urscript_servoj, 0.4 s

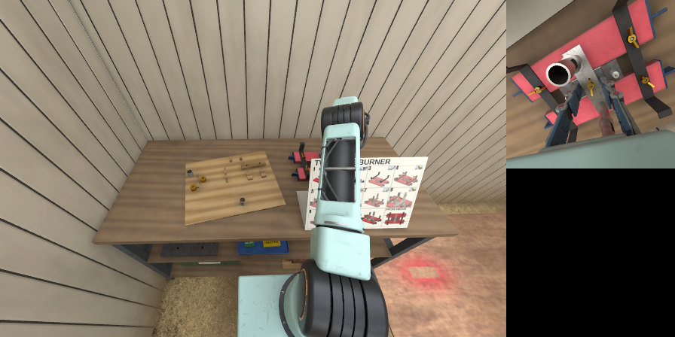R joints 14 69 -24 52 25 64 159, 642 -267 60, 0 1 -100, 24 97 0, 43. Torso joints 444. Base. Head -2 48. Camera -2 132 728, 66 -2 -75, -3 -100 0
servoj([0.2376, 1.2045, -0.4192, 0.8997, 0.4421, 1.1145, 2.7823])
rq_move(176)
set_torso([0.444])
set_base([0.000, 0.000, 0.0000])
set_head([-0.0333, 0.8448])

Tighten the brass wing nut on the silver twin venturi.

servoj([0.2910, 1.1906, -0.2860, 0.8906, 0.2968, 1.0998, 2.0554])
